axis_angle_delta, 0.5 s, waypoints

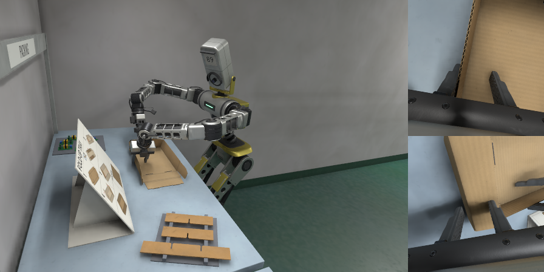R 496 -69 79, 3 36 -93, 9 93 36, 44. L 549 83 20, 2 -43 -90, -99 11 -8, 51. Base. Camera 901 1179 615, -51 -78 -36, -85 52 9

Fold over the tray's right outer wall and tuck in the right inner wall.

right position: 0.7 -0.1 -3.1; rotation: -1.00 0.08 -0.01 14.0; gripper: 2.4
left position: -0.2 -0.2 -1.7; rotation: 0.60 -0.80 -0.01 0.6; gripper: 5.1
base: 0.0 0.0 0.0
